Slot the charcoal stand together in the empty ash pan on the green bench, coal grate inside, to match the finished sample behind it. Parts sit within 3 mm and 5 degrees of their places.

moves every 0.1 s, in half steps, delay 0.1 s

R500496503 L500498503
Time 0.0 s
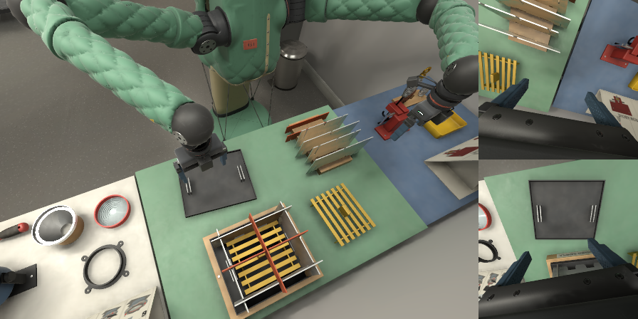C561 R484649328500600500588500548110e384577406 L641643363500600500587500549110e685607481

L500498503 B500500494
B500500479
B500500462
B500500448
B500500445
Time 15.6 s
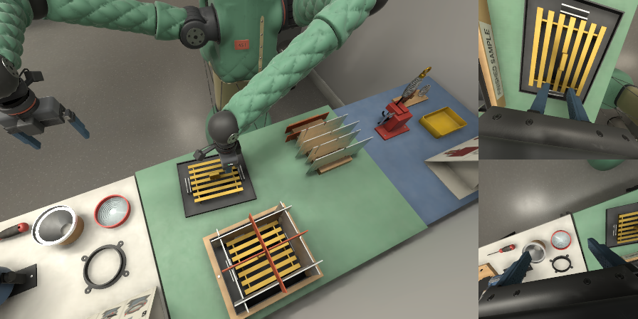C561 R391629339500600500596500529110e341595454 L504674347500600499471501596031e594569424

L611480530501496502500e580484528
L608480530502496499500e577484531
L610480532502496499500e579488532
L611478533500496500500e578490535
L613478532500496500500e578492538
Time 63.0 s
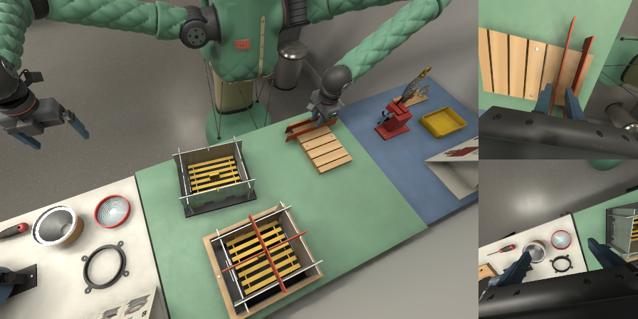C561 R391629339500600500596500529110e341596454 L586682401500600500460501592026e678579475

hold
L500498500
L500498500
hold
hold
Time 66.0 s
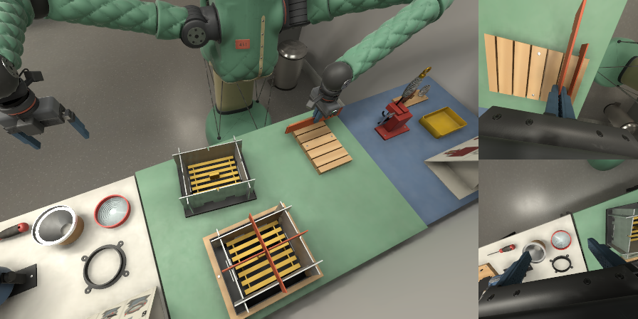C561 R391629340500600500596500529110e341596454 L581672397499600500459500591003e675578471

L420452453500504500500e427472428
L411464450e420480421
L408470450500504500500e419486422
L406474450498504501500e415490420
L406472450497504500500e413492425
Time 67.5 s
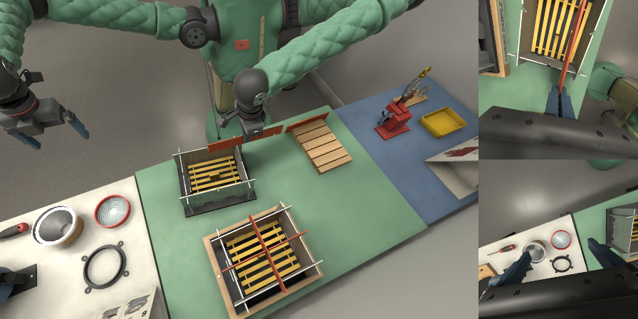C561 R391629339500600500596500529110e341596454 L510650356500600500469500595003e610571426

L410488451
L413502451498504501500e392538456
L433536463e412544460
L458562476e442550463
L484562490e467544471
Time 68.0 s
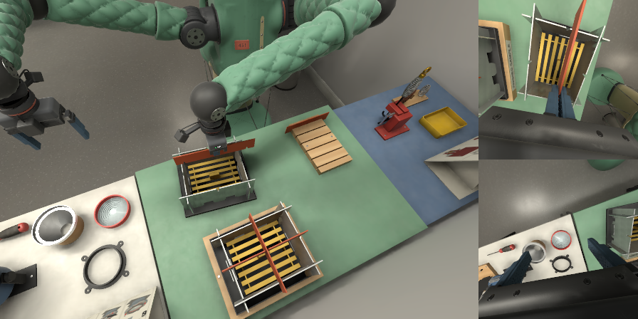C561 R391629339500600500596500529110e341596454 L488653343500600500472500596003e590579417

L499544498
L504520505
hold
hold
hold
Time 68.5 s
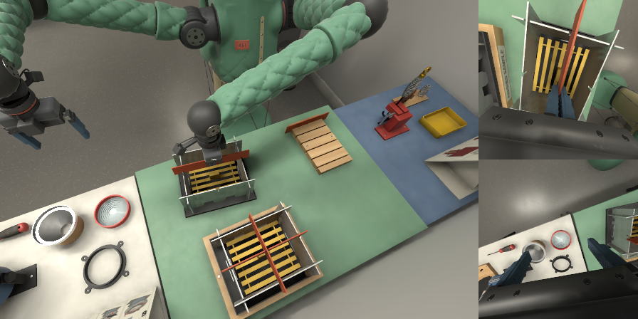C561 R391629339500600500596500529110e341596454 L487662343500600500472500596003e590582415

L501500502500502500500
L501504502
L500508503
L500510503
L501514504500502500500
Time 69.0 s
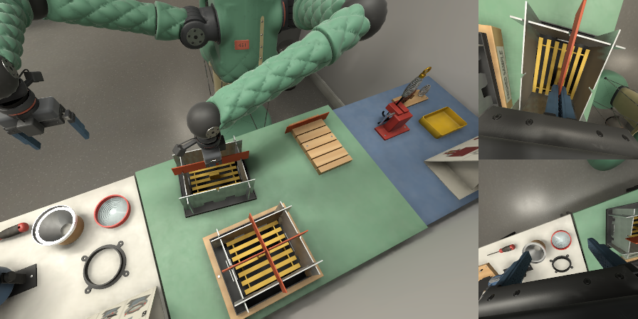C561 R391629339500600500596500529110e341596454 L487664342500600500473500596003e589583415

L503516503
L503516503
L501516502
L500516503
L501516502500500500500
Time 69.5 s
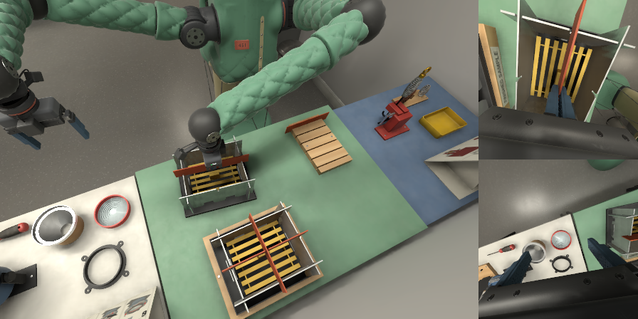C561 R391629339500600500596500529110e341596454 L487669342500600500473500596003e589586413

L503514503
L503512503
hold
L501502502
hold
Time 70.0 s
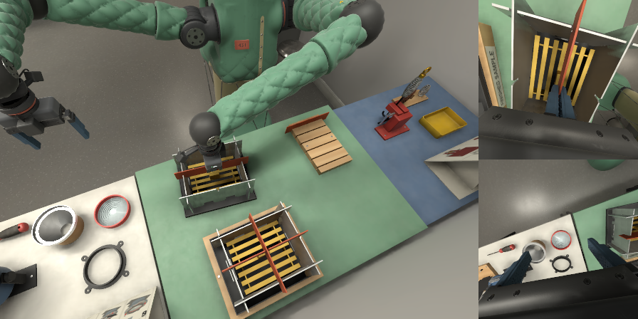C561 R391629339500600500596500529110e341596454 L487672342500600500473500596003e589587413

hold
L503502503500500500523
L503500503
hold
hold
hold
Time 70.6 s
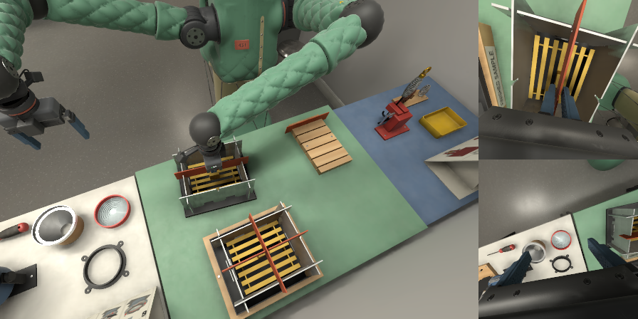C561 R391629339500600500596500529110e341596454 L487673342500600500473500596026e589587413

hold
hold
L501496502
hold
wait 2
L503474503
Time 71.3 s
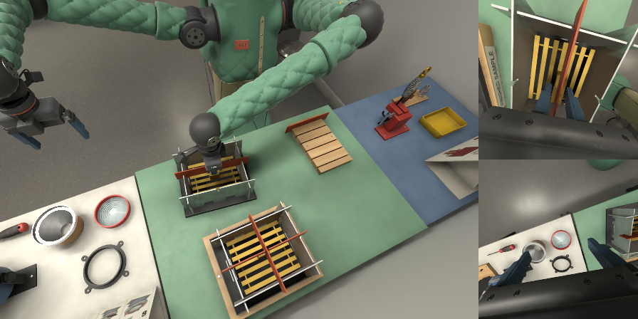C561 R391629339500600500596500529110e341596454 L487673342500600500473500596026e589587413

L505448506e491488505
L519426515e507472515
L539420530e528466520
L565444544e556470525
L584482557500498500500e573480526
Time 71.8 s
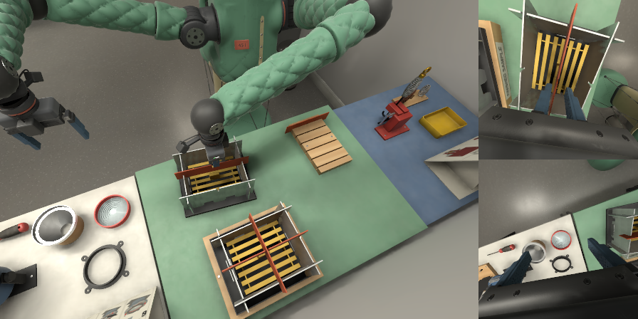C561 R391629339500600500596500529110e341595454 L492658346500600500473500596026e598577419

L594508562500496500500e583490526
L592518563500496500500e580496525
L591522564501496502500e582498527
L589522563503496500500e576500529
L591522562502496499500
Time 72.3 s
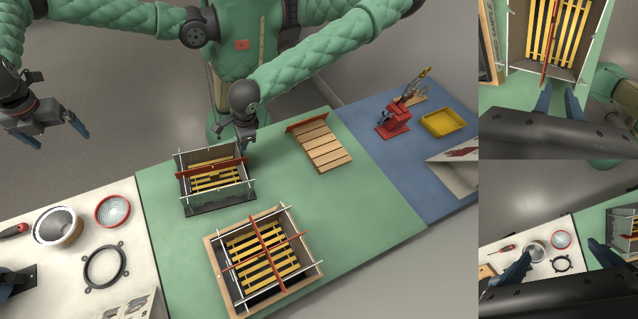C561 R391629339500600500596500529110e341596454 L515662362499600500470500595026e622573429

L591522564502496499500
L593522565500496500500
L592522563500496500500e575506541
L593524565500496500500e573504545
L589522563502496499500e569508546
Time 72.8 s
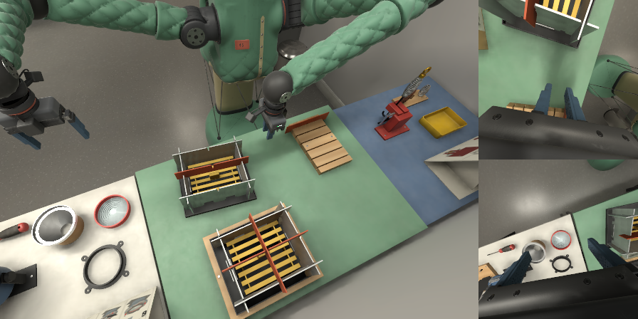C561 R391629339500600500596500529110e341596454 L539668378499600499467500594026e644572443

L592522563502496499500e573512550
L592522563502496499500e574516552
L591522562500496500500e574518555
L589522563500496500500e571522557
L589522563500496500500e568522563
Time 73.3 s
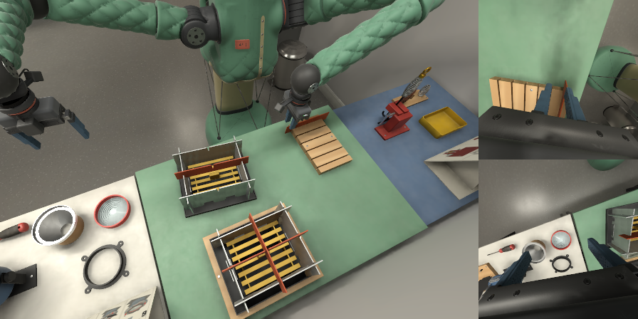C561 R391629339500600500596500529110e341596454 L562675394500600499463500593026e665575460

L589522563502496499500e568524566
L585520558502496499500e565528565
L579518554e559530562
L564514543500498500500e545524551
L542510530500498500500
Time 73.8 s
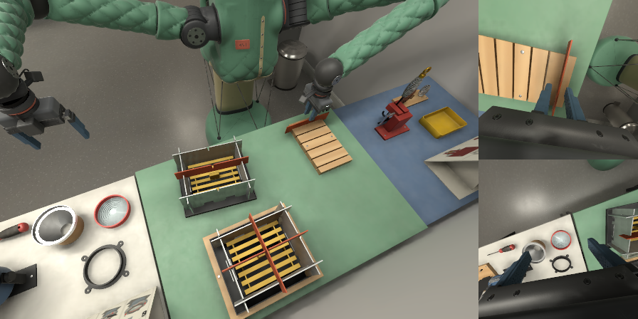C561 R391629339500600500596500529110e341596454 L584681409500600500461500592026e682582479

L522504516
hold
hold
hold
hold
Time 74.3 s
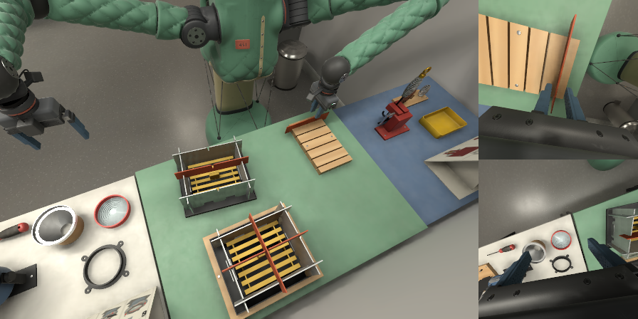C561 R391629339500600500596500529110e341596454 L588682412500600500460500592026e684583482

hold
hold
L503500503
hold
hold
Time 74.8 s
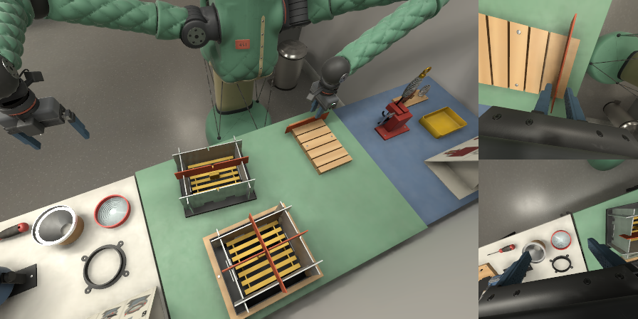C561 R391629339500600500596500529110e341596454 L588682412500600500460500592026e684583482

hold
L498522501
L498546501
L500554500
L501548502500500500474e499530469
L501528502e502526477
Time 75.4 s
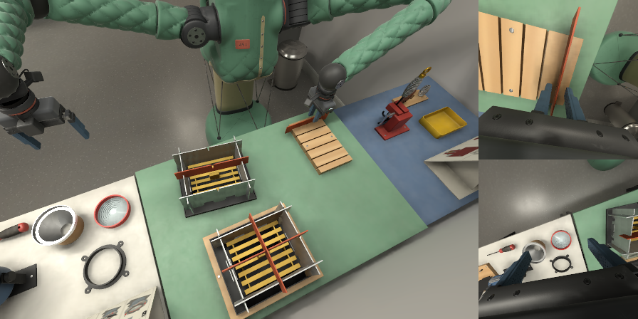C561 R391629339500600500596500529110e341596454 L588691412500600500460500592026e684588477

L500510503e500518484
hold
hold
hold
hold
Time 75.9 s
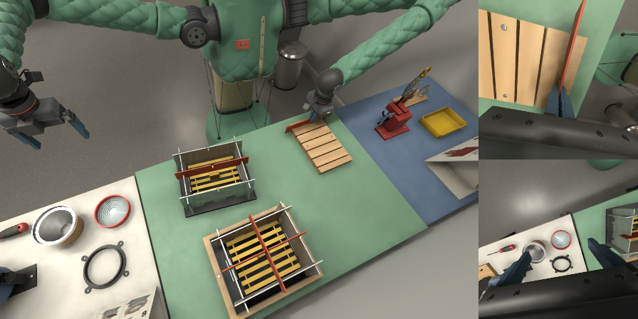C561 R391629339500600500596500529110e341596454 L587694412500600500460500592002e684589476

hold
L501474502
L500448500
L488422492
L474410483500504500500e474460491
L459418472500518500500e462460472
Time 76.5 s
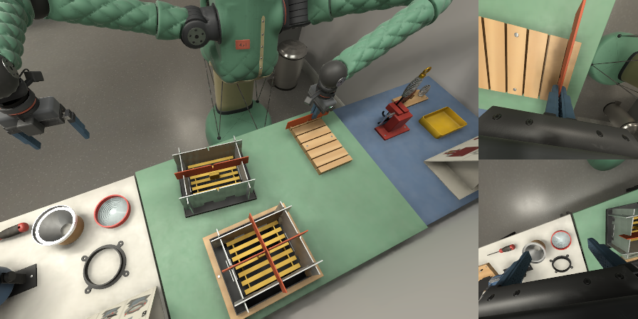C561 R391629339500600500596500529110e341596454 L585680410500600500461500592002e682584479

L450438464500530500500e456474453
L438454456500538500500e449486436
L428462448498540501500e443490425
L424468447498538501500e438492419
L424470447498538501500e436496420
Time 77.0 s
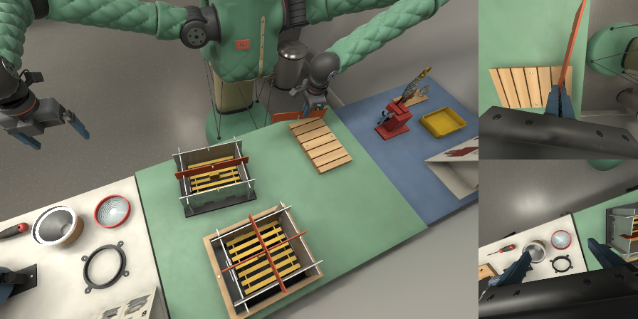C561 R391629339500600500596500529110e341596454 L568668397500600500491500600002e670578464

L424470447498538501500e436500423
L422470444498540501500e433506423
L425470444500538500500e431506427
L425470444500538500500e430510429
L423470445498538501500e428512430
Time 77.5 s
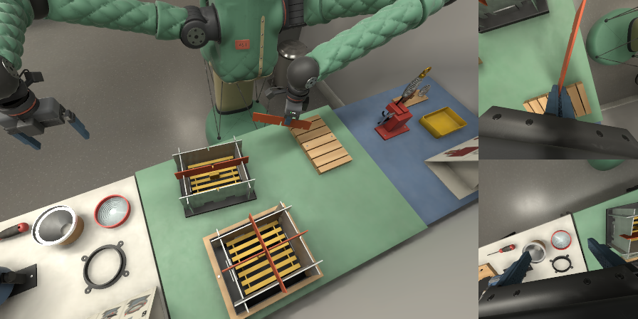C561 R391629339500600500596500529110e341596454 L548661382501600500526499597002e653578446

L423470445498538501500e428514433
L424470447498538501500e425516435
L424470447498538501500e422518438
L424470447498538501500e421520439
L424470447500538500500e418520442
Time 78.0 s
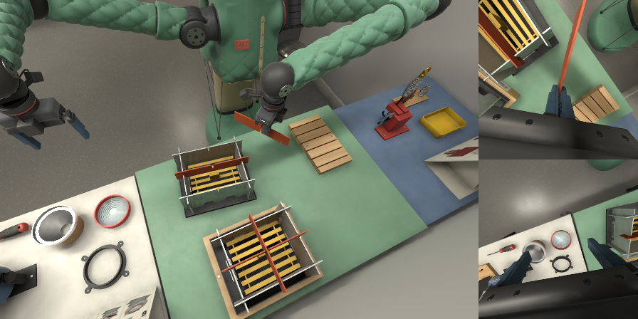C561 R391629339500600500596500529110e341596454 L528654367500600500558500582002e635580432

L424470447500538500500e415522444
L420468445498538501500e410524446
L422468444498538501500e410526448
L423468445498540501500e405524452
L424470447498540501500e402526455
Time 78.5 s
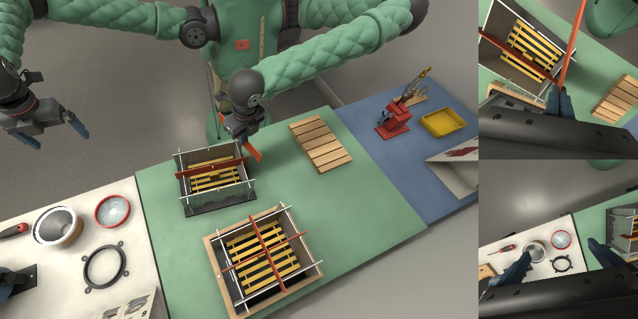C561 R391629339500600500596500529110e341596454 L508647351500600500582500557002e615584420

L424474447500538500500e399530458
L435486453500536500500e409534463
L443502459498536501500e420538466
L457534469498526501500e436546469
L468560478e450552470
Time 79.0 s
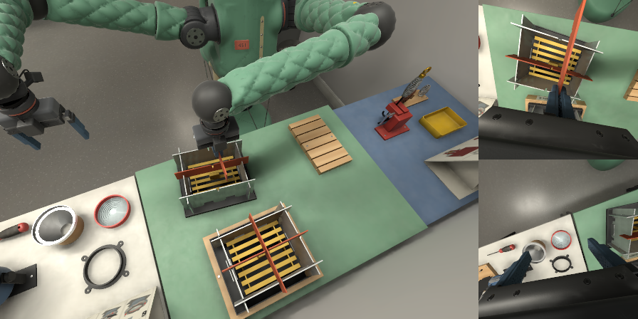C561 R391629339500600500596500529110e341595454 L491647339500600500596500529002e596590412

L482562489e466546476
L495546497498500501500e480534483
L503522503
hold
hold
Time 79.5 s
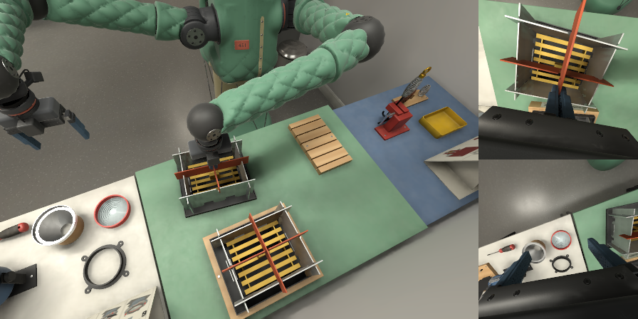C561 R391629339500600500596500529110e341596454 L489658337500600500596500528002e594596410

hold
L500502503502502499500
L500508503
L501516504
L503520503
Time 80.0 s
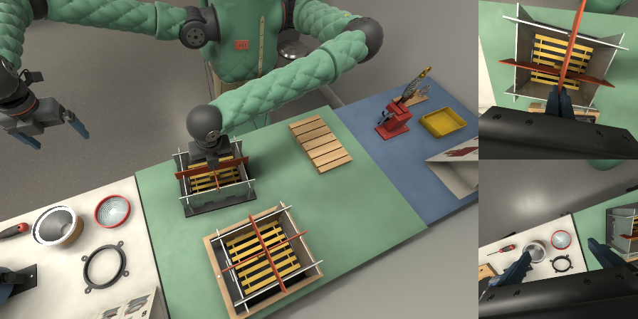C561 R391629339500600500596500529110e341596454 L488661337500600500596500527002e594597409

L503522503
L503522503
L503522503
L501522502
L501522502
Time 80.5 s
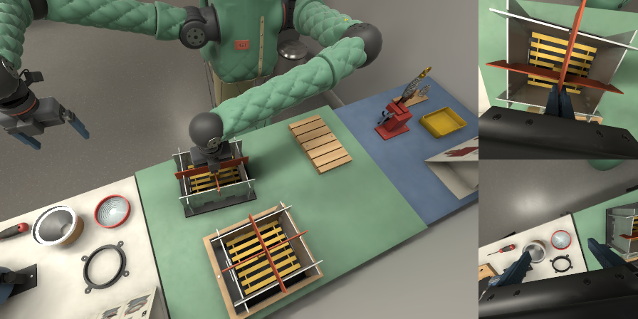C561 R391629339500600500596500529110e341596454 L489668337500600500596500527002e594600408

L500520503
L503516503
L503510503
L503504503
hold
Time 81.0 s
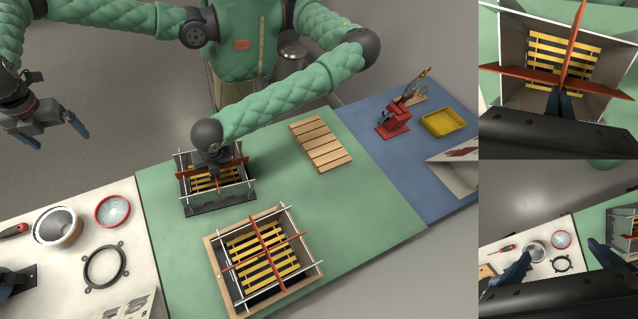C561 R391629339500600500596500529110e341596454 L489672337500600500596500527002e594603407

hold
hold
L503500503500500500523
L503498503
hold
hold
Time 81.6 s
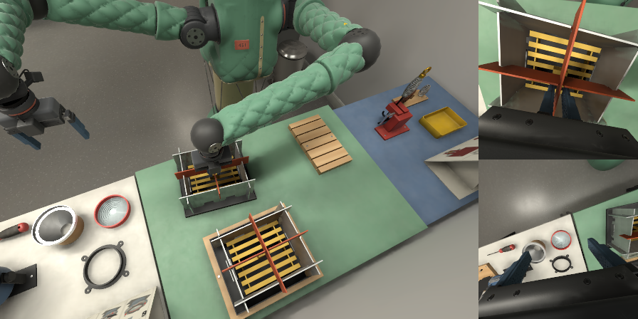C561 R391629339500600500596500529110e341596454 L489672337500600500596500527025e595603407

hold
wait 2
L501474502
L503448503
L505418506e487470509
L514406509e492462512
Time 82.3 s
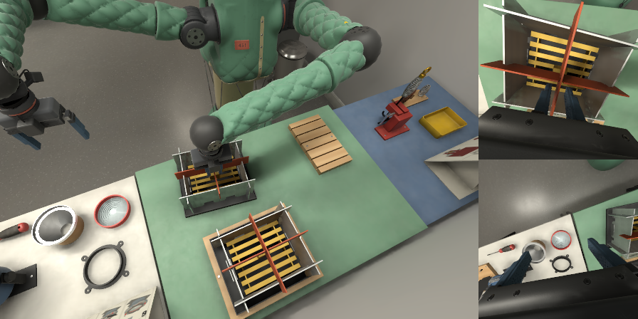C561 R391629339500600500596500529110e341596454 L489665337500600500596500527025e595598409

L541410520
L569432533
L589454542
L599470547
L599480547e583490531
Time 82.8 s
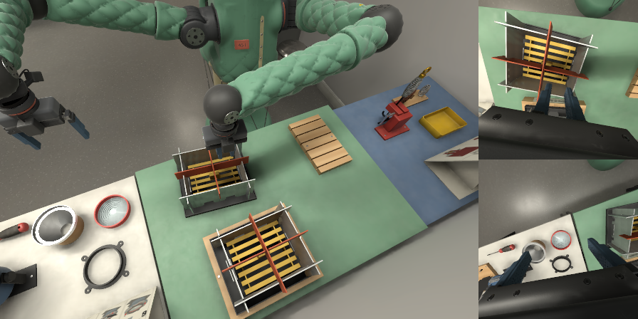C561 R391629339500600500596500529110e341595454 L504648345500600500596500527025e613589416

L597480548e580490534
L593480546e578494535
L589484544e573500532
L570488535
L547490523
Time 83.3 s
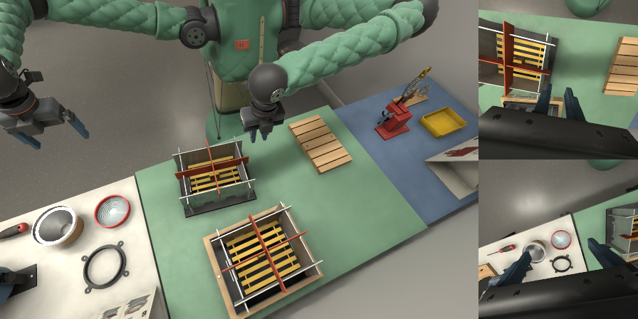C561 R391629339500600500596500529110e341596454 L527644356500600500596500527025e634586428

L523494512
hold
hold
hold
hold
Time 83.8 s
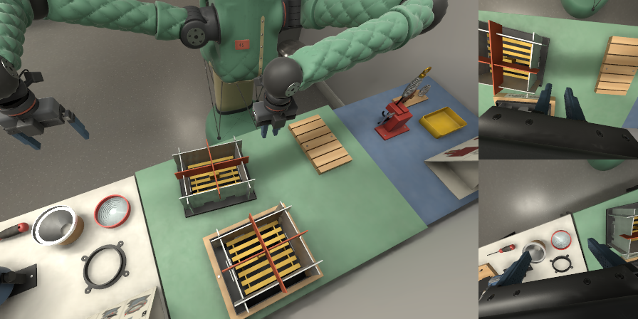C561 R391629339500600500596500529110e341596454 L531643358500600500596500527025e637586429

hold
hold
hold
hold
hold
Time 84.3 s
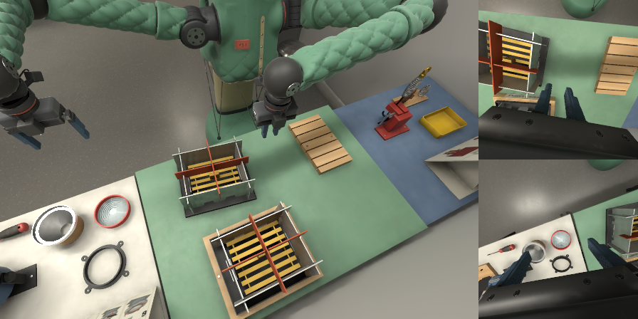C561 R391629339500600500596500529110e341596454 L532643358500600500596500527025e637586429

hold
hold
hold
hold
hold
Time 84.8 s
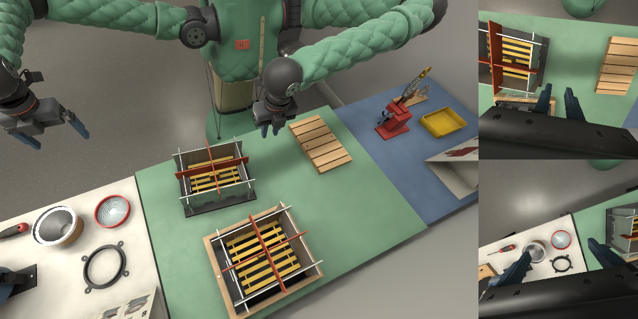C561 R391629339500600500596500529110e341596454 L532643358500600500596500527025e637586429

done
